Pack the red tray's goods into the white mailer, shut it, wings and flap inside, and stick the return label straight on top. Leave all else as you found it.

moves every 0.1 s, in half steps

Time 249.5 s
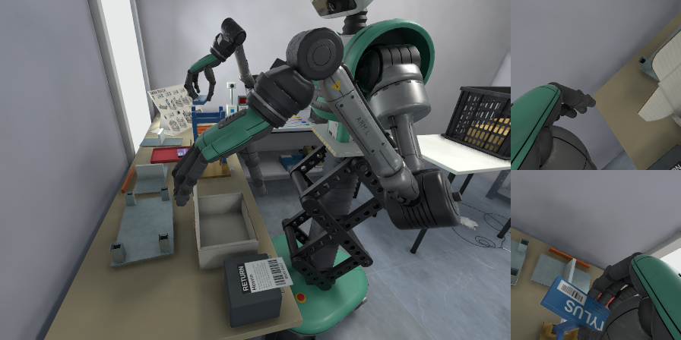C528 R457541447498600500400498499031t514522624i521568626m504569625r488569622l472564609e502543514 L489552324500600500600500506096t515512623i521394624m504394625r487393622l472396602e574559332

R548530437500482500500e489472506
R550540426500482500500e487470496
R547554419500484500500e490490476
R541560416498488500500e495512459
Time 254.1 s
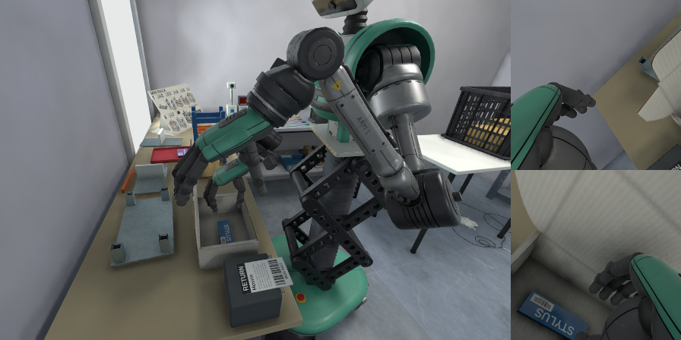C528 R483597380498600499403497476049t515515625i521579626m504579626r487580622l473582610e510551473 L489552324500600500600500506096t515512623i521394624m504394625r487393622l472396602e574559332

R487424575502496498500e452470573
R481426586502494500500e463478581
R478430591502494498500e474488587
R476428591500494498500e478480588
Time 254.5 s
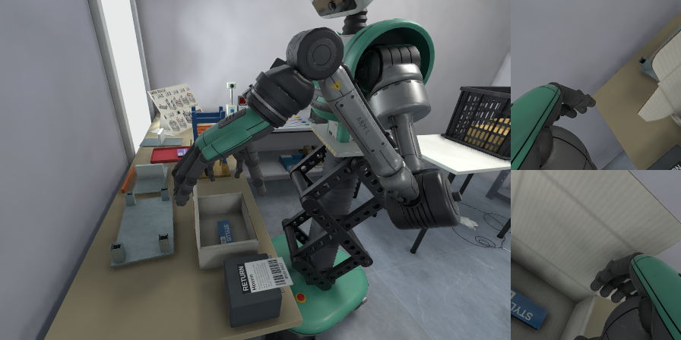C528 R480582396498600499404497473056t515511624i521582626m504583626r487582622l473585609e503546489 L489552324500600500600500506096t515512623i521394624m504394625r487393622l472396602e574559332

R476428591e481478586
R474428591500496500500e487474583
R468432590502494500500
R460434588502494498500
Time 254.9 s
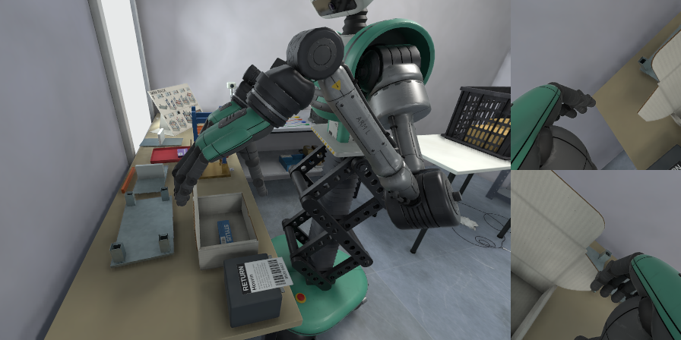C528 R475568414497600499405497470056t515511624i521582626m504583626r487582622l473585609e500541506 L489552324500600500600500506096t515512623i521394624m504394625r487393622l472396602e574559332

R450442587502494498500
R440446583500492500500
R433450579500492500500
R429450577500492500500
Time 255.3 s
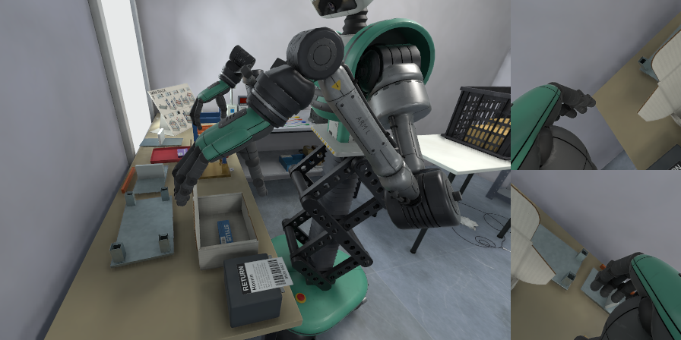C528 R464557431498600499406498465056t515511624i521582626m504583626r487582622l473585609e502536521 L489552324500600500600500506096t515512623i521394624m504394625r487393622l472396602e575559332

R427452576500492500500
R425454578500490500500e511468553
R427458580500490500500e512470547
R426462582500492500500e513474541
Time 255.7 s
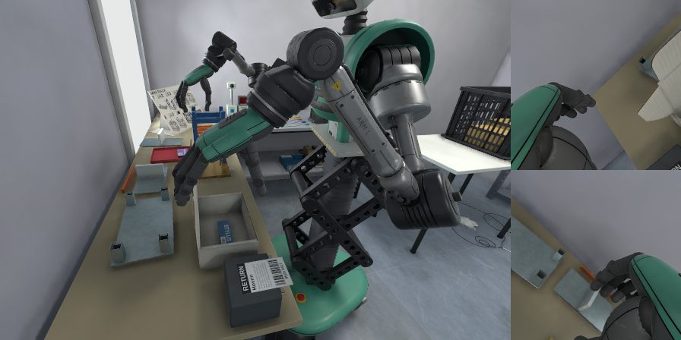C528 R450548447498600499409498459056t515511624i521582626m504583626r487582622l473585609e504531532 L489552324500600500600500506096t515512623i521394624m504394625r487393622l472396602e574559332

R428472585500492500500
R430482587500490500500
R431492591500490500500
R433500592500490500500
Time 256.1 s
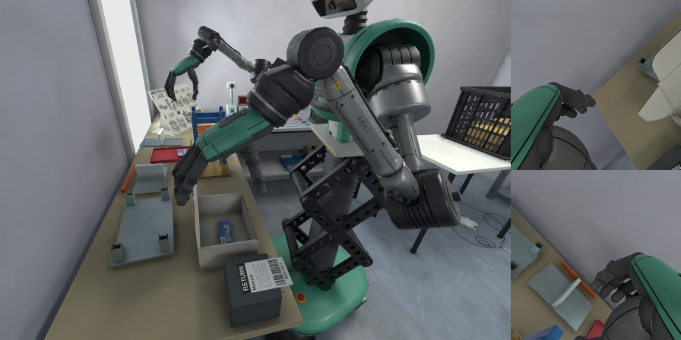C528 R436544465499600499412498453056t515511624i521582626m504583626r487582622l473585609e508528538 L489552324500600500600500506096t515512623i521394624m504394625r487393622l472396602e574559332

R441510589500492500500
R456522586500492502500
R480540580500490502500
R503556574500490500500
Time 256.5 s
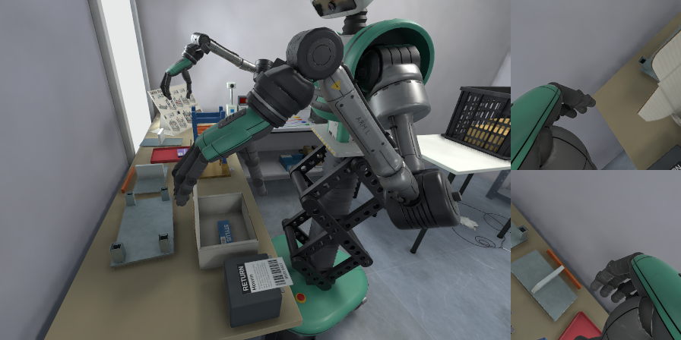C528 R427547481498600499415498448056t515511624i521582626m504583626r487582622l473585609e512528544 L489552324500600500600500506096t515512623i521394624m504394625r487393622l472396602e574559332

R524572567500492500500
R538582562500492500500e563512556
R544588559500492500500
R546588559500492500500
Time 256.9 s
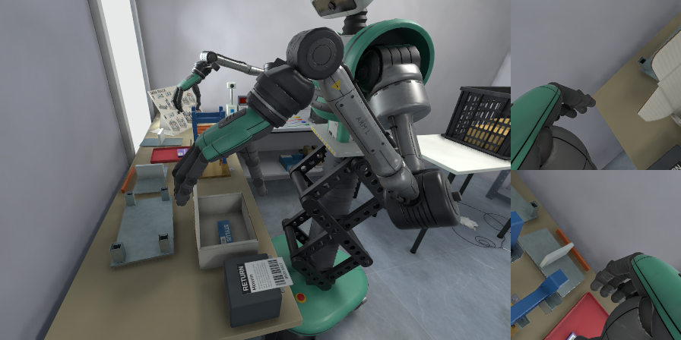C528 R433564496498600499419498442056t515511624i521582626m504583626r487582622l473585609e524531554 L489552324500600500600500506096t515512623i521394624m504394625r487393622l472396602e574559332

R546590559500492500500
R546588559500492500500
R546588561500492500500
R546588561500490500500
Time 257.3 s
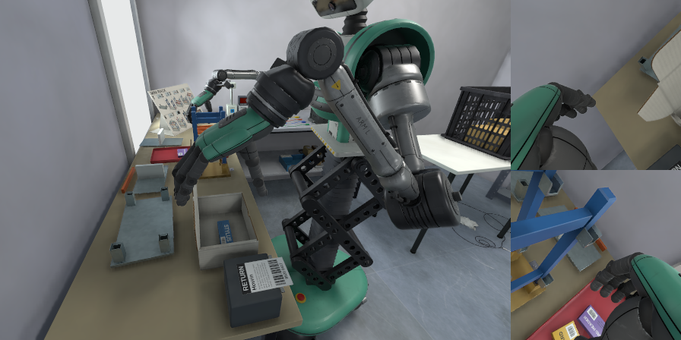C528 R442580506498600498422497438056t515511624i521582626m504583626r487582622l473585609e537531562 L489552324500600500600500506096t515512623i521394624m504394625r487393622l472396602e574559332

R546588561500492498500
R544586559500492498500
R539578552500492500500
R533566542500494500500
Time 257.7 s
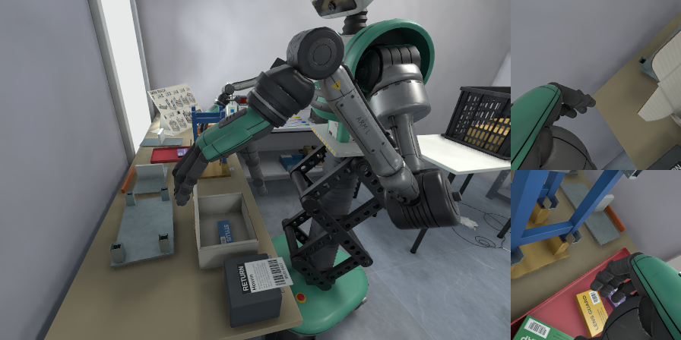C528 R452599519498600498426498433056t515511624i521582626m504583626r487582622l473585609e545529565 L489552324500600500600500506096t515512623i521394624m504394625r487393622l472396602e574559332

R523546531500496500500
R515528521
R506512509
R504504503
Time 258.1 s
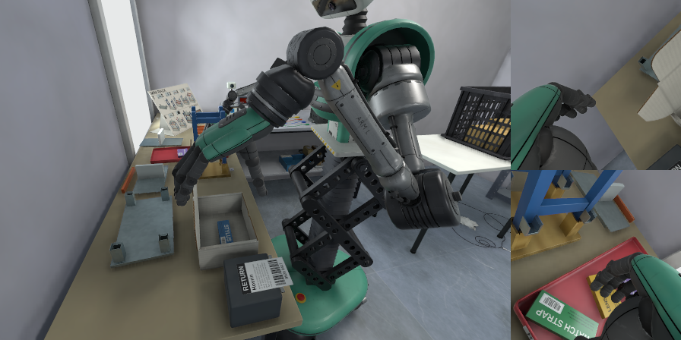C528 R455606523498600498427497431056t515511624i521582626m504583626r487582622l473585609e547529566 L489552324500600500600500506096t515512623i521394624m504394625r487393622l472396602e574559332

hold
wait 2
R500510498
R500522498
R500540498
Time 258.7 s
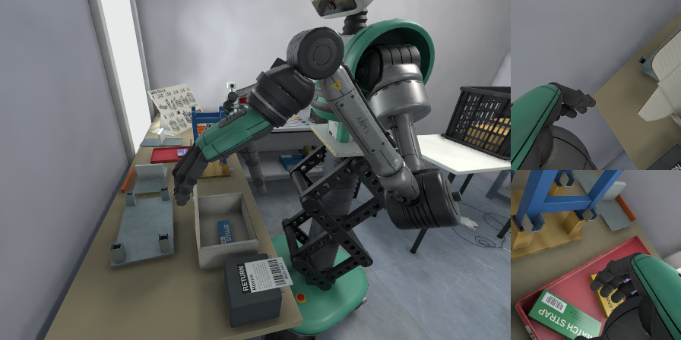C528 R456608523498600498427498431056t515511624i521582626m504583626r487582622l473585609e547530565 L489552324500600500600500506096t515512623i521394624m504394625r487393622l472396602e574559332

R500550500
R502552500
R500542500502502500500
R500532500
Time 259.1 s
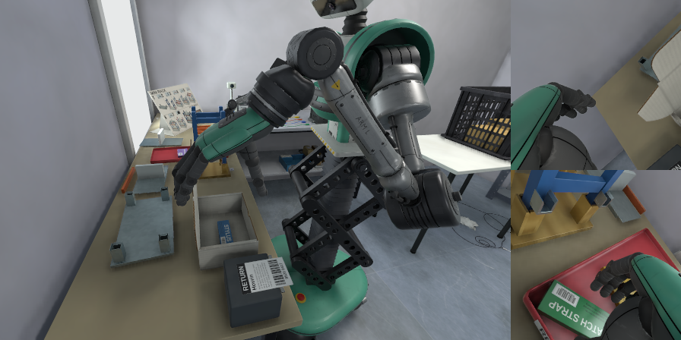C528 R456618523499600498427498432056t515511624i521582626m504583626r487582622l473585609e546536563 L489552324500600500600500506096t515512623i521394624m504394625r487393622l472396602e574559332

R500526500
R502520500
R500512500
hold
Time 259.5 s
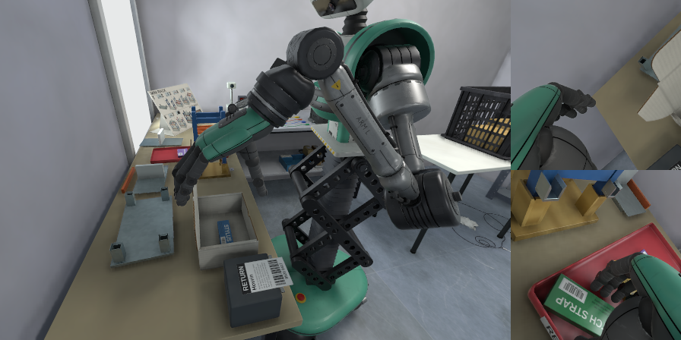C528 R456622523499600499427498432056t515511624i521582626m504583626r487582622l473585609e545538562 L489552324500600500600500506096t515512623i521394624m504394625r487393622l472396602e574559332

hold
R500500500
Rt500507500i500495500m500494500r500494500l500496500
Rt500513500i500490500m500488500r500489500l500490500
Rt500513500i500488500m500488500r500488500l500490500
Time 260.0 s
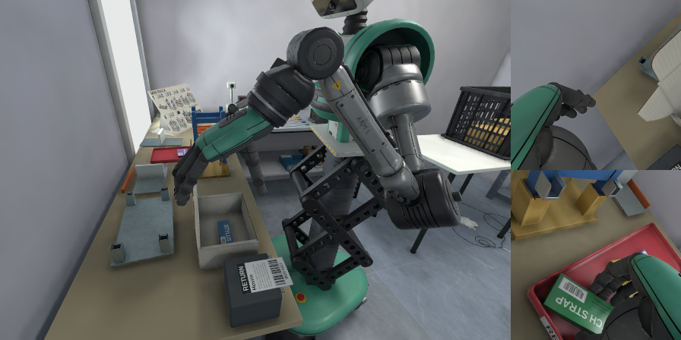C528 R456622523498600499427498432042t515518625i521575626m504575626r487575622l473577610e545538562 L489552324500600500600500506096t515512623i521394624m504394625r487393622l472396602e574559332

Rt500503499i500497499m500499499r500494500
Rt501507499i500498499m500500499l500496500
Rt501514497i500496498m500499498r500498499
Rt501515497i500494499m500497499
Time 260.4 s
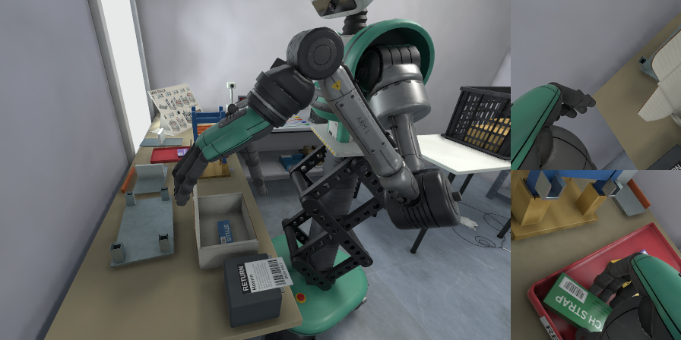C528 R456622523498600499427498432039t516520624i521574625m504574625r487572622l473572610e545538562 L489552324500600500600500506096t515512623i521394624m504394625r487393622l472396602e574559332

Rt500515497i500492499m500496499l500498500
Rt500513498
Rt499513498
R500496500
R500492500
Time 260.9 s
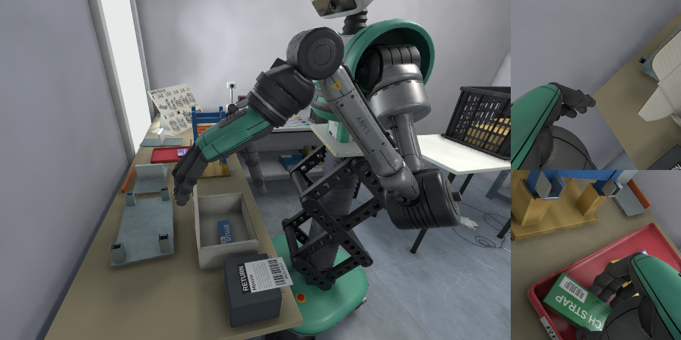C528 R456622523499600499427498432038t515520624i521574625m504574625r487573622l473571610e545538562 L489552324500600500600500506096t515512623i521394624m504394625r487393622l472396602e574559332

R500480500
R500466500
R500452500
R500440500
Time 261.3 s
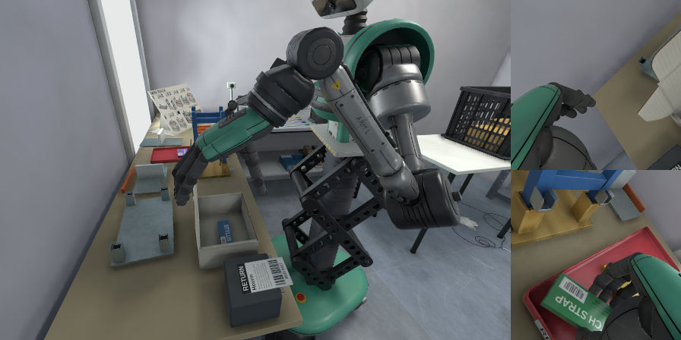C528 R456618523498600499427498432038t515520624i521573625m504573625r487573622l473571610e546535564 L489552324500600500600500506096t515512623i521394624m504394625r487393622l472396602e574559332

R500440500
R500452500
R500470500
R500486500
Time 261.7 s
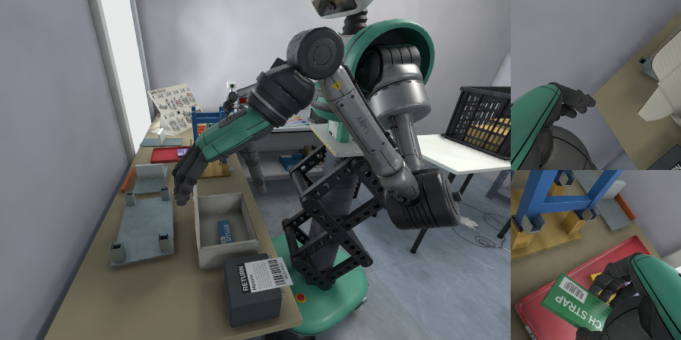C528 R456607523498600499427498432038t515520624i521573625m504573625r487573622l473570610e547530566 L489552324500600500600500506096t515512623i521394624m504394625r487393622l472396602e574559332

hold
hold
R494490497
R487478492e490496498
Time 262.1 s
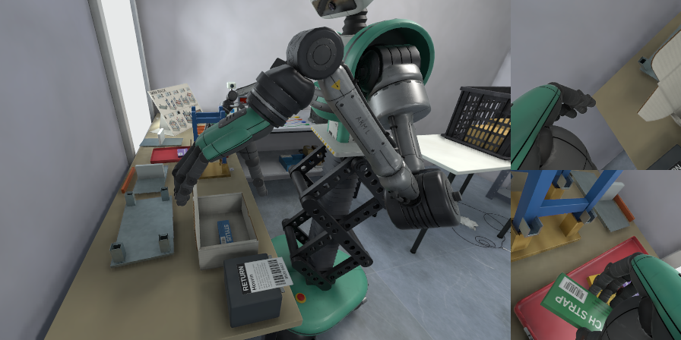C528 R455605523498600499427498432038t515520624i521573625m504573625r487573622l473570610e547530566 L489552324500600500600500506096t515512623i521394624m504394625r487393622l472396602e574559332

R473458481e483496495
R462442473
R451424465
R444412461500502500500
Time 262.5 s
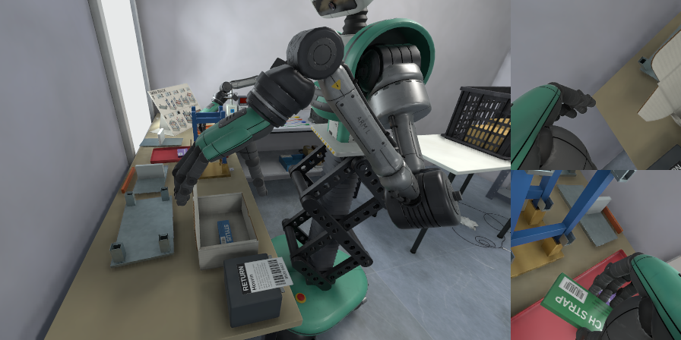C528 R447593517498600499427498432038t515520624i521573625m504573625r487573622l473570610e543530564 L489552324500600500600500506096t515512623i521394624m504394625r487393622l472396602e575559332

R438406458
R438404458
R439404457
R439404457500502500500
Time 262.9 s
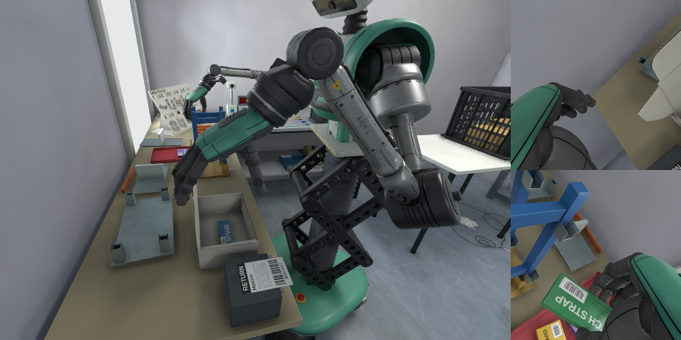C528 R436576510499600499426498433038t515520624i521573625m504573625r487573622l473570610e531532558 L489552324500600500600500506096t515512623i521394624m504394625r487393622l472396602e575559332

R439406457
R438406458
R441406457t499514497r501498499
R447410454500502502500e438466448
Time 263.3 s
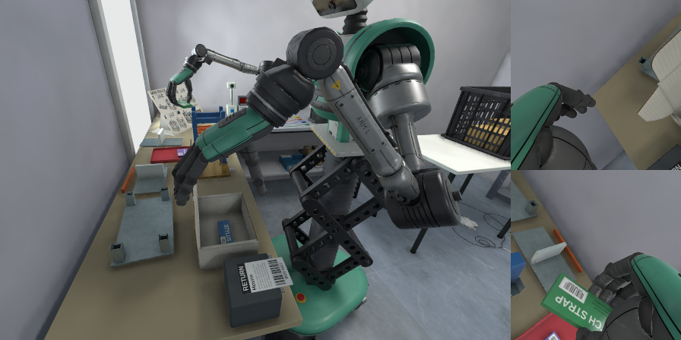C528 R423557502499600499425498433038t515520624i521573625m504573625r487573622l473570610e517529548 L489552324500600500600500506096t515512623i521394624m504394625r487393622l472396602e575559332

R467424445e452466459
R489438437500504502500
R518460424500504500500
R540472414500504500500
